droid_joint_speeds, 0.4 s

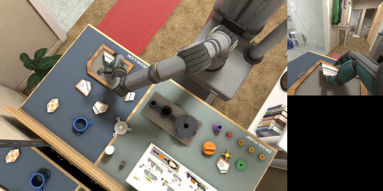R joints 8 42 -28 97 143 -66 2, 336 -355 41, 3 -67 -74, -100 -6 0, 21, tips 13 15 104, 13 60 105, 5 38 53. Torso joints 513. Base. Camera 556 -14 1075, -16 -12 -98, -58 81 0

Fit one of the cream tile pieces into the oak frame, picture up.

[0.01, 0.04, 0.02, 0.01, 0.03, 0.00, 0.06, 0.93, 0.000, 0.000, 0.000, 0.000, 0.000, 0.000, 0.000, 0.000, 0.000, 0.000, 0.000, 0.000, 0.000]
